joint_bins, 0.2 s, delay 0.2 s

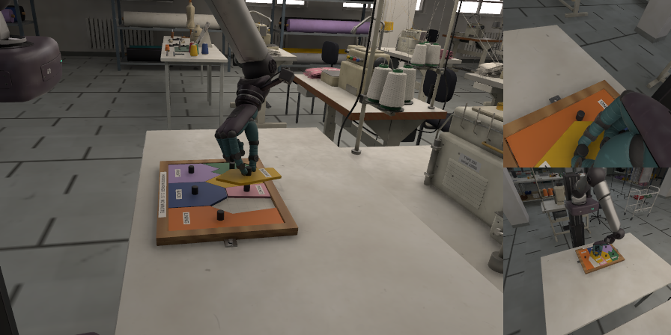R joints 3 68 15 80 134 -74 14, 517 -72 98, 17 -32 -93, -88 -48 0, 3, tips 15 32 124, 16 57 126, 6 44 69, -10 40 62, -20 38 55. Torso joints 886. Base. Camera 310 -785 427, 27 87 -40, 96 -27 4

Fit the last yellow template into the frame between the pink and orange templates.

128 136 127 122 128 130 130 0 128 128 128 128 128 128 128 128 128 128 128 128 128 128 128 128 128 128 128
